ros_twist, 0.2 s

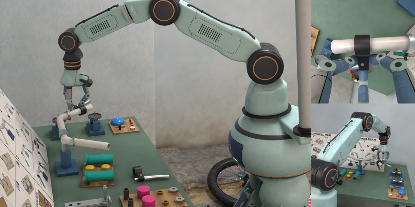R 615 -199 156, 2 -6 -100, 99 13 1, 18, tips 0 -16 146, 16 9 146, -13 8 145. Base. Camera 575 1472 733, -14 -93 -33, -99 16 -1

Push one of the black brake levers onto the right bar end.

twist: {linear: {x: 0.102, y: 0.089, z: 0.000}, angular: {x: 0.00, y: 0.00, z: 0.00}}
gripper: {position: 0.003}
thumb: {thumb_x: 0.000, thumb_y: 0.000, thumb_z: 0.000}
index: {index_x: 0.000, index_y: 0.000, index_z: 0.000}
middle: {middle_x: 0.000, middle_y: 0.000, middle_z: 0.000}
cmd_vel: {linear: {x: 0.000, y: 0.000}, angular: {z: 0.00}}
